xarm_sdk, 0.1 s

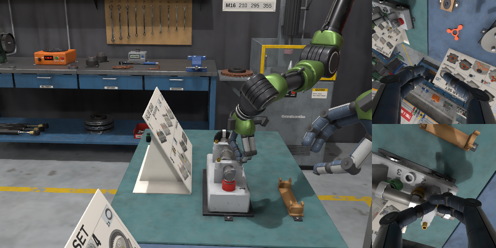R 482 133 148, 0 0 -100, -46 89 0, 0, tips 0 -6 127, 12 0 127, -12 12 132. L 409 573 357, 62 -33 -72, -1 91 -42, 36, tips 0 27 145, 12 -26 146, -12 -26 146. Base. Camera 602 1116 585, 4 -95 -32, -100 -5 1
right.set_servo_cartesian([481.8, 132.8, 148.1, -179.8, 0.2, -152.4])
right.set_gripper_position(0)
right.move_thumb(0.0, -6.0, 127.5)
right.move_index(11.5, 0.5, 127.1)
right.move_middle(-11.5, 12.1, 131.7)
left.set_servo_cartesian([408.8, 573.4, 356.9, -149.6, 33.8, -161.5])
left.set_gripper_position(241)
left.move_thumb(0.0, 26.8, 145.3)
left.move_index(11.5, -25.8, 146.5)
left.move_middle(-11.5, -26.2, 146.1)
base.move(0.0, 0.0, 0.0)

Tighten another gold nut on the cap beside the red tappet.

right.set_servo_cartesian([480.4, 134.4, 147.3, -179.7, 0.1, -161.6])
right.set_gripper_position(1)
right.move_thumb(0.0, 6.3, 118.9)
right.move_index(11.5, -3.5, 124.2)
right.move_middle(-11.5, -4.0, 121.6)
left.set_servo_cartesian([409.0, 573.6, 356.8, -149.7, 33.8, -161.5])
left.set_gripper_position(242)
left.move_thumb(0.0, 26.4, 145.4)
left.move_index(11.5, -26.1, 146.9)
left.move_middle(-11.5, -26.3, 146.1)
base.move(0.0, -0.1, 0.0)
